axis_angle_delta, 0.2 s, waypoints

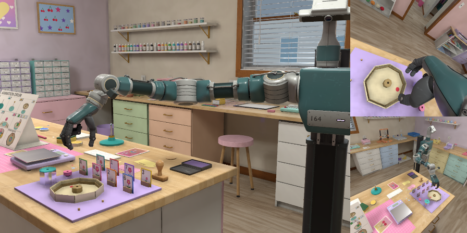R 508 -704 170, 2 2 -100, 86 -51 0, 54, tips 15 13 125, 24 81 125, 6 81 125, -10 40 66, -22 39 59. Base. Camera 1387 139 459, -86 -48 -16, -48 88 0

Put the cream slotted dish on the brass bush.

position: 4.0 0.5 -4.1; rotation: -0.79 0.31 0.54 1.0; gripper: 5.4; thumb: 0.0 0.0 0.0; index: 0.0 0.0 0.0; middle: 0.0 0.0 0.0; ring: 0.0 0.0 0.0; little: 0.0 -0.1 0.0
base: 0.0 0.0 0.0
